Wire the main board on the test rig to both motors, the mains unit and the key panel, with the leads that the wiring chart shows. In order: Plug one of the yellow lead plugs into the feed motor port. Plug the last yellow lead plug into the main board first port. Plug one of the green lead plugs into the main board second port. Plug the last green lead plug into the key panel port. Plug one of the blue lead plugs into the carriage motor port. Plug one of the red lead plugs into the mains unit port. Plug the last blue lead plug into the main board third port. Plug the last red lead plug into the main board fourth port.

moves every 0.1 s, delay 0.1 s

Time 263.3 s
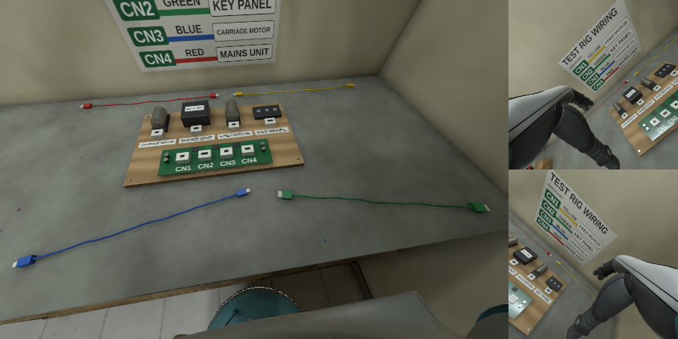C556 R528499324500600500485500599096t515488623i521606624m504606625e587497294 L435508300500600500515500401096t515512623i521394624m504394625e384505256

hold
Rm500498500
Ri498500500m500481499
Ri496500500m500456485
Ri495500500m501446462
Rm502461457
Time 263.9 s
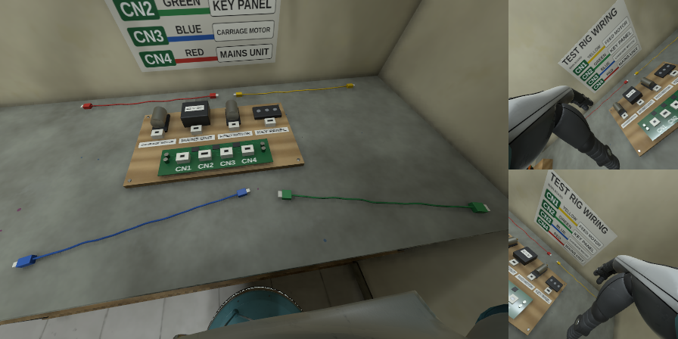C556 R528499324500600500485500599085t515488623i518605624m504571616e587497294 L435509300500600500515500401096t515512623i521394624m504394625e384505256

Ri498500500m502484470
Rm501496488
Rm500499494
Ri500499500m500500496
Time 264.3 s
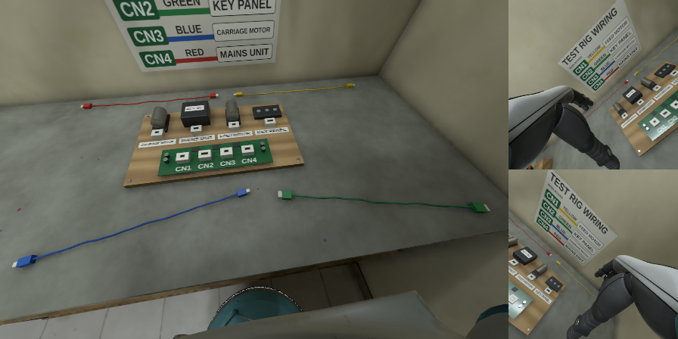C556 R528499324500600500485500599072t515488623i516605624m506544578e587497294 L435509300500600500515500401096t515512623i521394624m504394625e384505256

R497505509499500504500t500506501i500494501m500500497e505504500
R493514524499500510500t500511501i500489501e507513505
R491522536498500515500t500512501i500486498e507522510
R488526542497500517500t500511499i499486492e507529512
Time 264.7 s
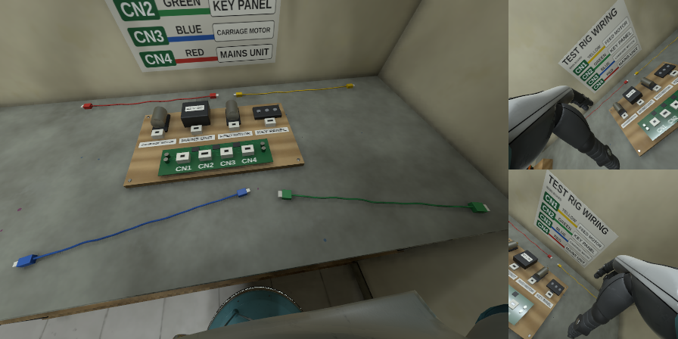C556 R526502331491600499485500599058t515496624i516595625m506544575e590502296 L435509300500600500515500401096t515512623i521394624m504394625e384505256

R487529544497500519500t500511493i500487484
R486531543498500520500t500513485i501489486
R487534541498500520500t500510484i501490491
R486536540498501519500t500508489i501490497
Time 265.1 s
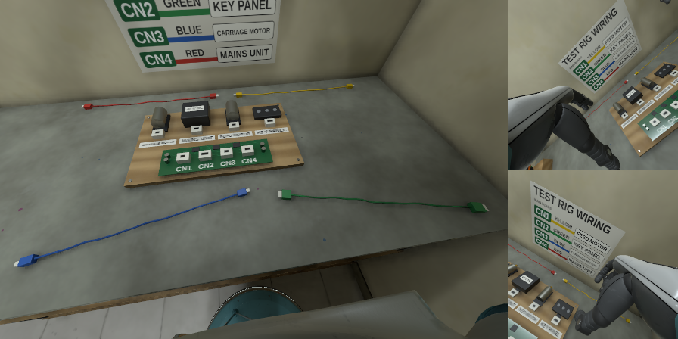C556 R519515349465593494485500599033t516513614i516577609m506544575e592516301 L435509300500600500515500401096t515512623i521394624m504394625e384505256

R486539538498501519500t501511495i501495499
R486540536498501520500t501508499i500498500
R485541535498501517500t501503499i501495499m500500498e498532505
R484541534499501511500t500498500i500498501m500500499
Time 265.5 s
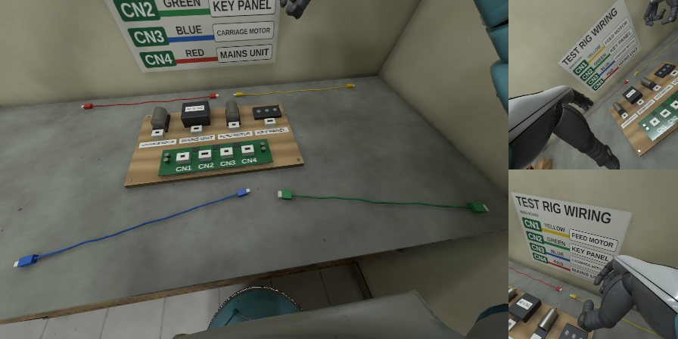C556 R513530364441580491486500599019t517523607i517570607m506544575e592531303 L435509300500600500515500401096t515512623i521394624m504394625e384505256

R483541532500501506500t501500500
R483542530t500501500i500498500
R483544527500501501500t500508498i501492497m500500498
R483547523500502500500t500502500i500501500m500500501
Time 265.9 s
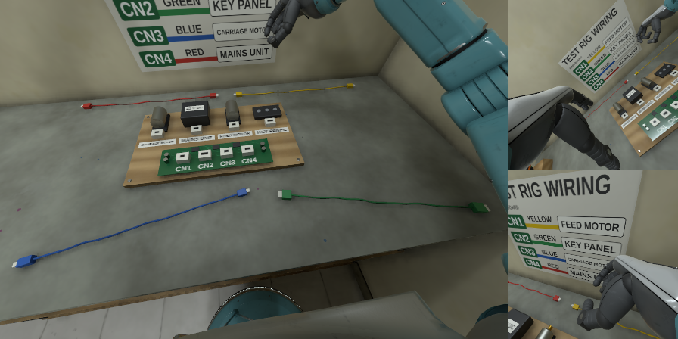C556 R505547377435575491487500599017t517524606i517567608m506544573e584539306 L435508300500600500515500401096t515512623i521394624m504394625e384505256

R483548518
R483548512t500499501i499504501
R484543507e487517500
R485536502
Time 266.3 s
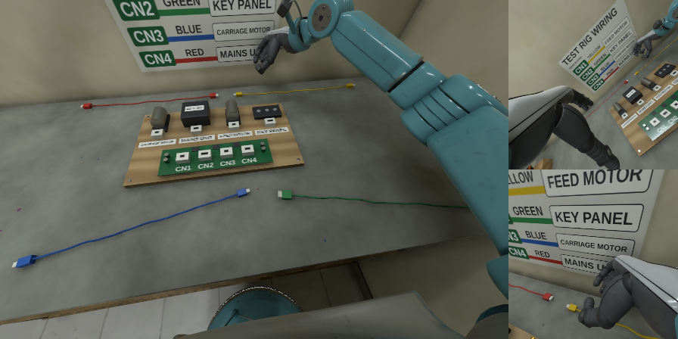C556 R499567384435575492488501599015t517526607i517568608m506544574e576548307 L435508300500600500515500401096t515512623i521394624m504394625e384505256

R490523500
R494510499
hold
R500500500
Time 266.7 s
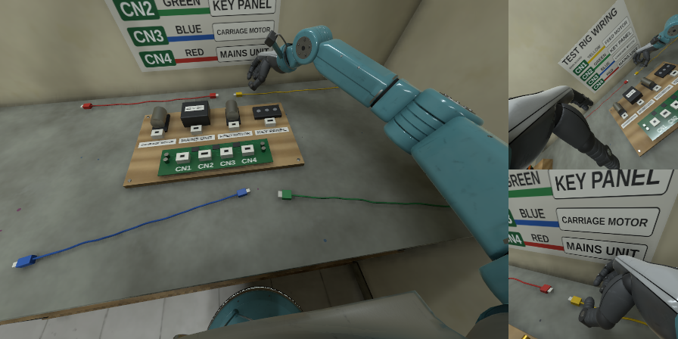C556 R495575384435575492488500599015t517526607i517568608m506544574e574550307 L435508300500600500515500401096t515512623i521394624m504394625e384505256

hold
R498501500
R490506499
R482512498500499500500
R480515498500498500500
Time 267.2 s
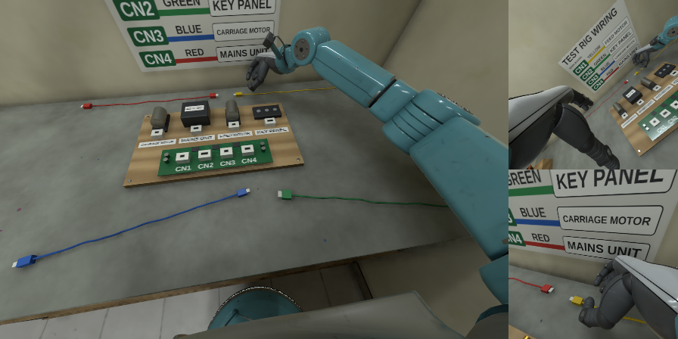C556 R492577384435575492488500599015t517526607i517568608m506544574e571551307 L435508300500600500515500401096t515512623i521394624m504394625e384505256

R484515498
R491513499500499500500
R496512499
R499510500
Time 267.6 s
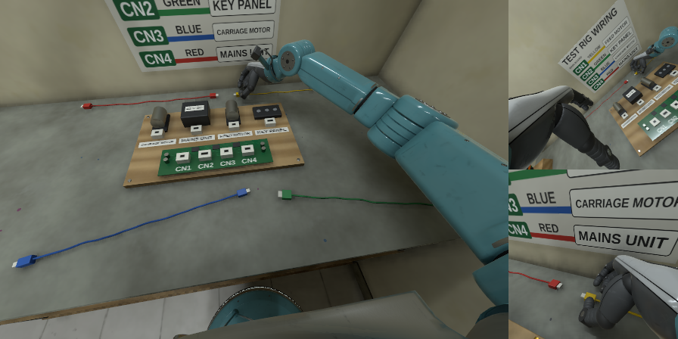C556 R487583383435575490486500599015t517526607i517568608m506544574e567554307 L435508300500600500515500401096t515512623i521394624m504394625e384505256

R500509500
R500505500
hold
hold
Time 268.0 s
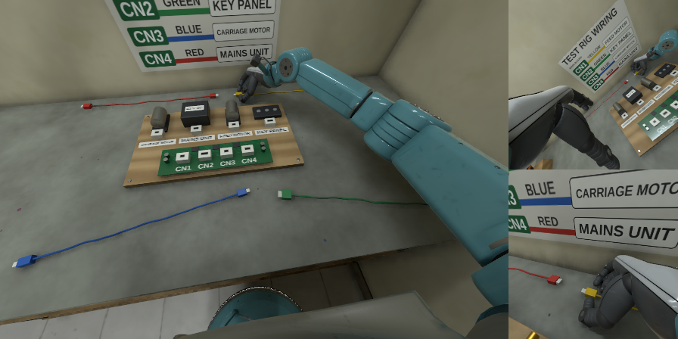C556 R486585383435575491486500599015t517526606i517568608m506544574e567555307 L435508300500600500515500401096t515512623i521394624m504394625e384505256

Rt500503500i500497500
Rt500505500i500495500
hold
Ri501495500
Ri501495500
Rt500502500i501495500
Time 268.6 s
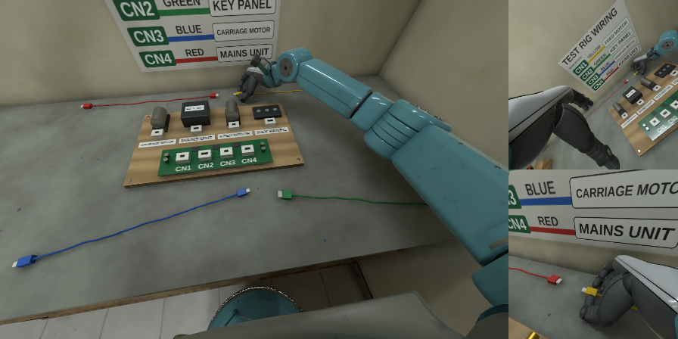C556 R486585383435575491486500599007t518531606i518562608m506544574e567555307 L435509300500600500515500401096t515512623i521394624m504394625e384505256

Rt500502500i500495500
Rt500503500i500495500
Rt500502499i500497499
Rt501508496i502492496m500500497
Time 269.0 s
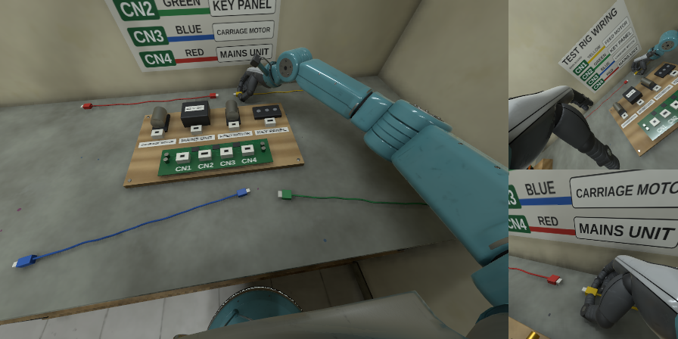C556 R486585383435575491486500599004t518532607i518558608m506544574e567555307 L435508300500600500515500401096t515512623i521394624m504394625e384505256

R500500500t501514493i503487492
R500497500t501515492i503486491m500500497
R501491500t501515492i503485491m500500497
R504480501t500511495i502489494m500500497
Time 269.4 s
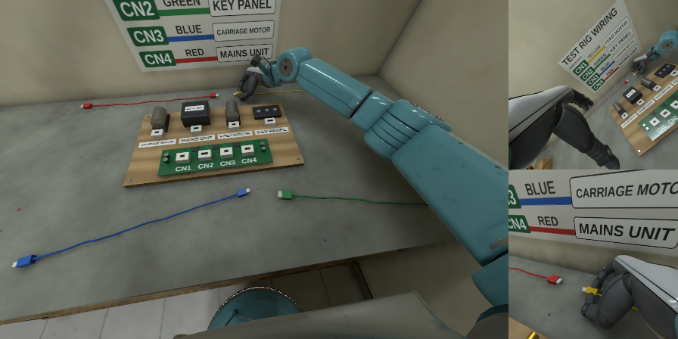C556 R486585383435576490486500599003t518533606i518558608m506544571e567554307 L435508300500600500515500401096t515512623i521394624m504394625e384505256

R507475501t500507497i501492496m500500497
R505482501m500500497
R502494500m500500497
Rm500500497
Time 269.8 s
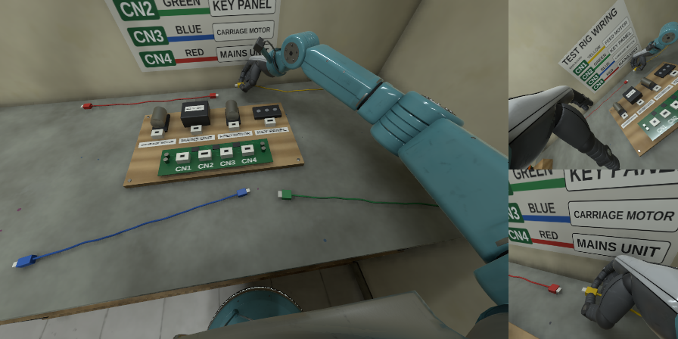C556 R488577384435576491486500599003t518533607i518558608m506544567e569551308 L435508300500600500515500401096t515512623i521394624m504394625e384505256

hold
Rm500501498
R501492495500496500500
R502480488500490500500e508490501
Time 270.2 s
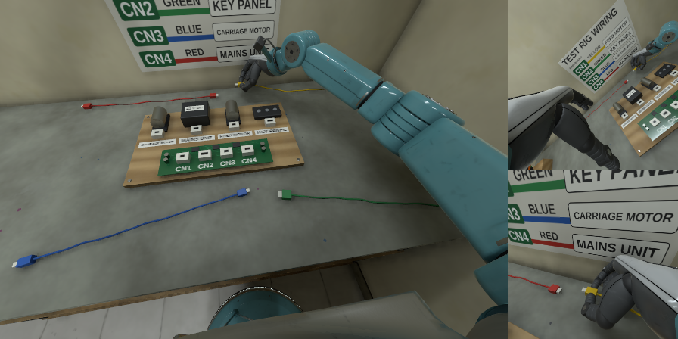C556 R489576383435575489484500599003t518533607i518558608m506545564e569551308 L435508300500600500515500401096t515512623i521394624m504394625e384505256

R503469481500485500500e509486501
R504465478500481500500m500500499e507485501
R504463475500480500500t501509495i502490494
R505464474500480500500t501511495i502489494
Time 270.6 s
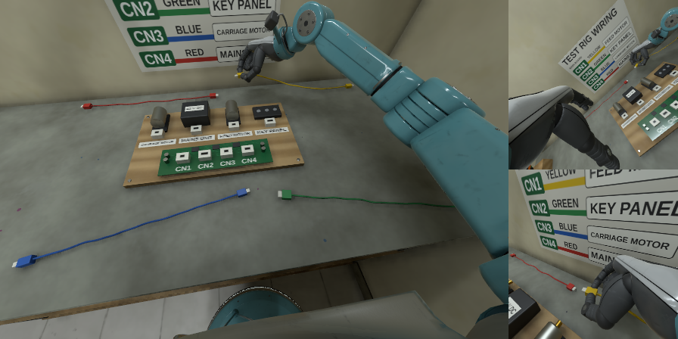C556 R490562373440576474461500592003t518533606i518558608m506545563e573545308 L435508300500600500515500401096t515512623i521394624m504394625e384505256

R505466471500480500500t501512494i502488493
R506471468499479500500t501514493i503486492
R506477464499479500500t501515492i503485491
R506483461499480500500
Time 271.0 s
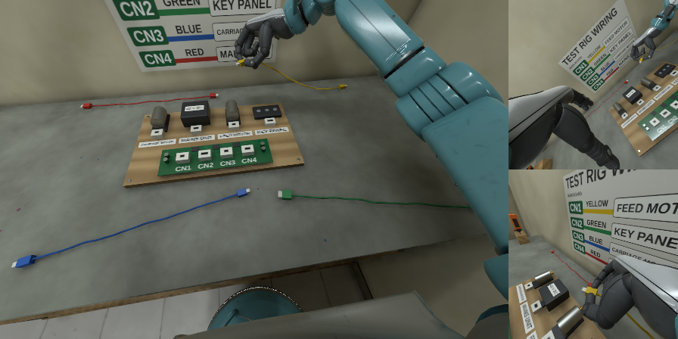C556 R493550359450576458436500577003t518533607i518558609m506545563e574541309 L435508300500600500515500401096t515512623i521394624m504394625e384505256

R507489458500480500500
R507494456499480500500i502485490
R507499456499479500500e509505497
R507503456499479500500
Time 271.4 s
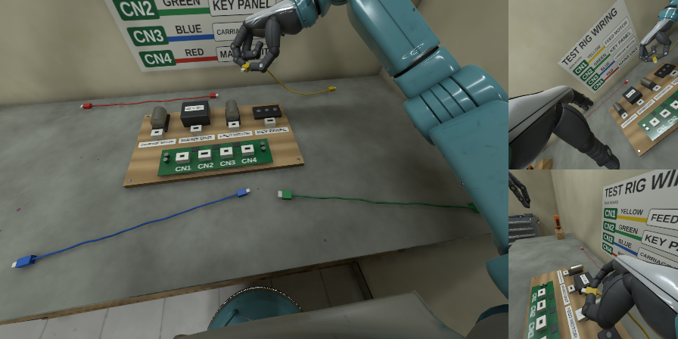C556 R496547341463576446417499555003t517533607i519558609m506545563e578543307 L435508300500600500515500401096t515512623i521394624m504394625e384505256

R507504457501480499500
R506504459504482498500
R505503461508483497500
R504503464511485496500
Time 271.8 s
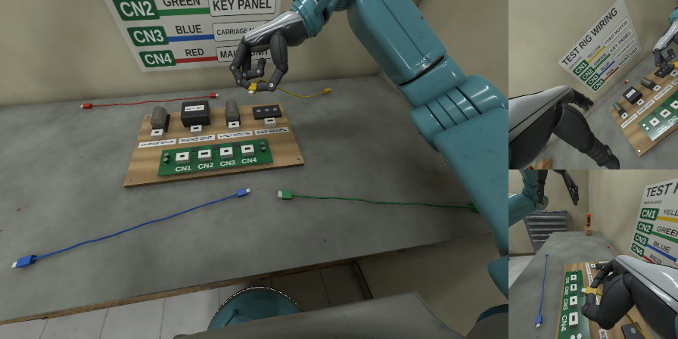C556 R499548324480580443405499531003t517533607i519558609m506545563e582545306 L435508300500600500515500401096t515512623i521394624m504394625e384505256

R504503466512486496500
R505503467513486497500e508496498
R505502467514486498500
R505502466514486499500
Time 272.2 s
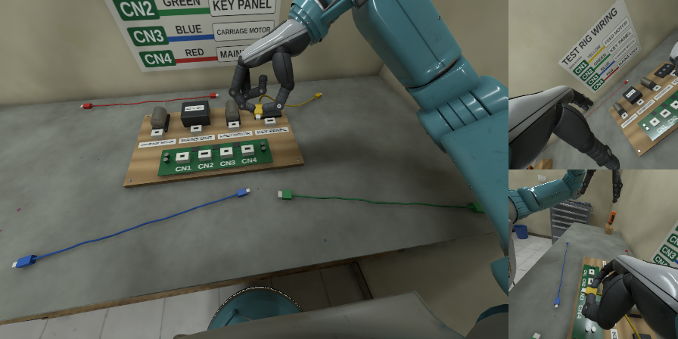C556 R502550310494591458401499511003t517533607i519558609m506545563e585544305 L435508300500600500515500401096t515512623i521394624m504394625e384505256

R505502466513486499500t503515492
R505502467513486500500
R505502466514487501500
R504502464516489501500
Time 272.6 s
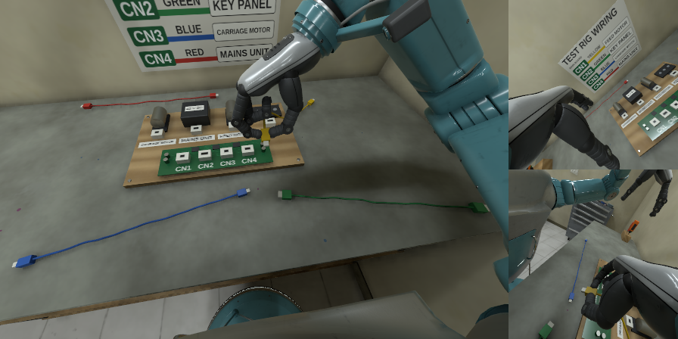C556 R504551296501597477400499491003t518533607i519558609m506545563e587544305 L435508300500600500515500401096t515512623i521394624m504394625e384505256

R501500471517493502500
R496497485518497503500
R491494505518500503500
R487492524519500503500t502513493i502487492
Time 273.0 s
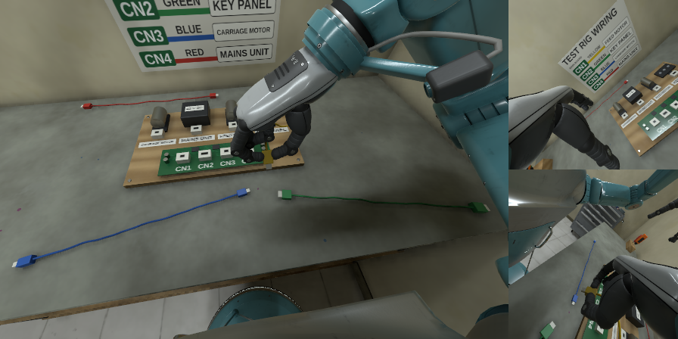C556 R503550291498600503401499485003t518533607i519557609m506545563e587540305 L435508300500600500515500401096t515512623i521394624m504394625e384505256

R485493536519500503500t501509496i501491495
R485495539519500503500t501508496i502492495
R486497539520500503500t501509495i502491494e496495501
R486499540520500503500t501511494i502489493
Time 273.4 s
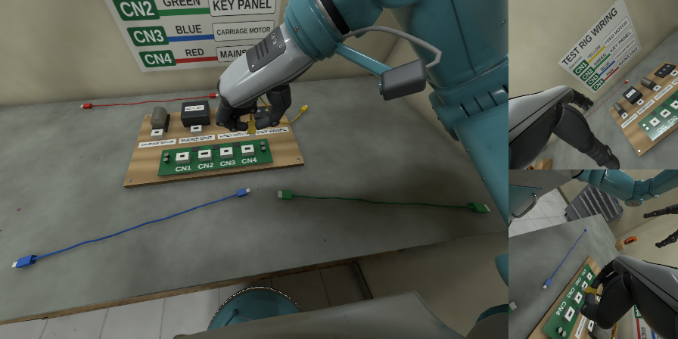C556 R497548307495595531401499485003t519533607i519558608m506545563e584538306 L435509300500600500515500401096t515512623i521394624m504394625e384505256

R486504540520501503500t501512494i502488493
R486509540520501504500t501514493i502487492
R487514538520500504500t501515492i502486491
R488520536520500503500
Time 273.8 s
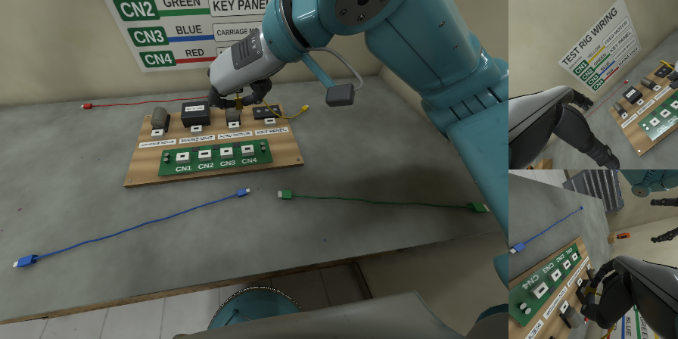C556 R491549323491584553401499485003t519534607i521557608m506545563e583540307 L435509300500600500515500401096t515512623i521394624m504394625e384505256

R488526535520500503500t502515492
R488530535519500503500
R491534529515500503500
R495537521508500502500
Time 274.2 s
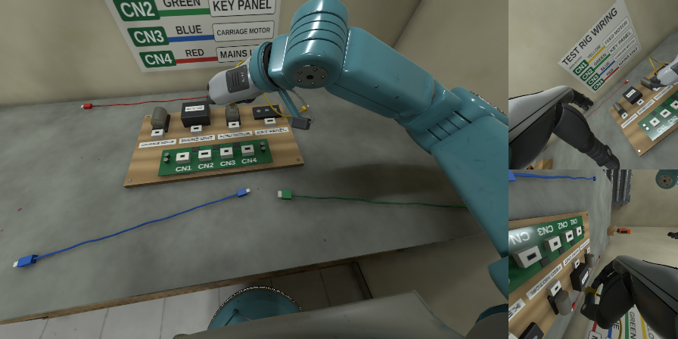C556 R486561340488565575401499485003t519533607i518558608m506545563e583552305 L435509300500600500515500401096t515512623i521394624m504394625e384505256

R498535512
R499528505501500500500t501513492i503487492
R500517501t501509495i502491495
Rt500507496i501493496
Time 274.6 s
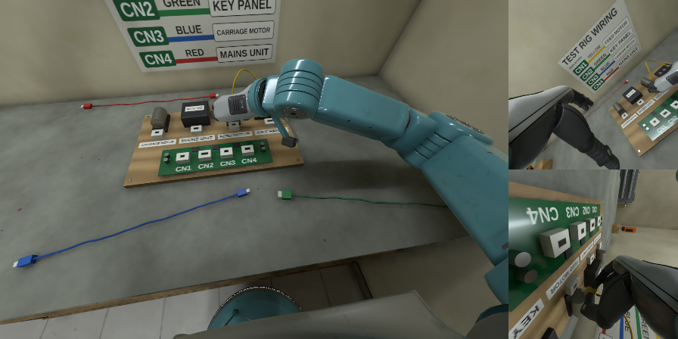C556 R485573343488563577401499485003t519533607i518557608m506545563e583559302 L435509300500600500515500401096t515512623i521394624m504394625e384505256

hold
hold
hold
hold
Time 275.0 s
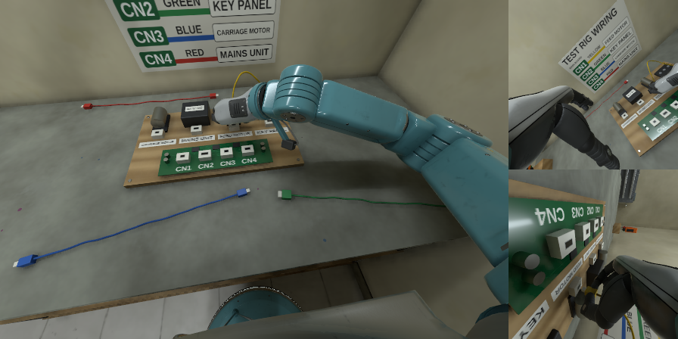C556 R485573343488563577401499485003t519533607i518558608m506545563e583559302 L435509300500600500515500401096t515512623i521394624m504394625e384505256

hold
hold
hold
hold
